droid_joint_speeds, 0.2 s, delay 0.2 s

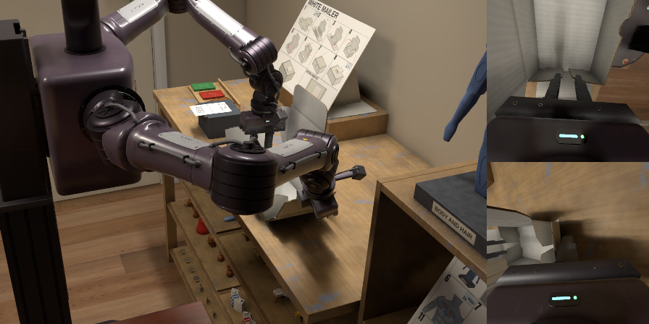R joints 106 67 -119 113 -41 8 141, 509 -192 69, 31 48 -82, 0 -87 -50, 0. L joints 117 19 -125 97 -63 25 74, 483 90 77, -5 0 -100, -100 0 5, 27. Torso joints 611. Base. Camera -90 -1219 829, 33 82 -48, 93 -37 1

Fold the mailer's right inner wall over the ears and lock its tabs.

[0.03, -0.19, 0.09, 0.09, -0.10, -0.17, 0.23, 0.68, -0.03, -0.01, -0.01, -0.04, 0.01, 0.01, -0.02, 0.82, 0.000, 0.000, 0.000, 0.00]
